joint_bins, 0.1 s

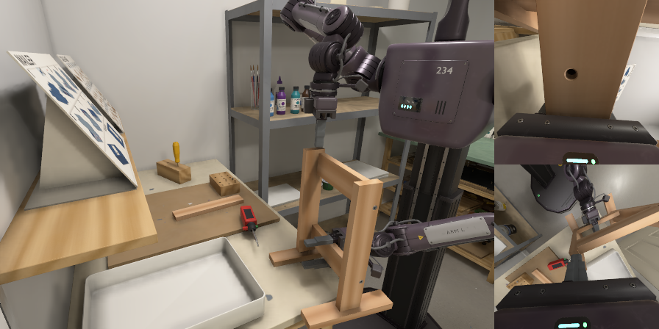R joints 137 31 -120 115 -71 33 32, 424 -123 364, 0 0 -100, 67 74 0, 0. L joints 18 15 -82 72 52 4 -55, 511 -60 88, 90 -43 2, -2 0 100, 59. Torso joints 819. Base. Camera 1006 320 574, -57 -74 -36, -79 61 -1

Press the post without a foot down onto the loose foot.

128 128 128 128 128 127 128 0 128 128 128 128 128 128 128 114 128 128 128 128
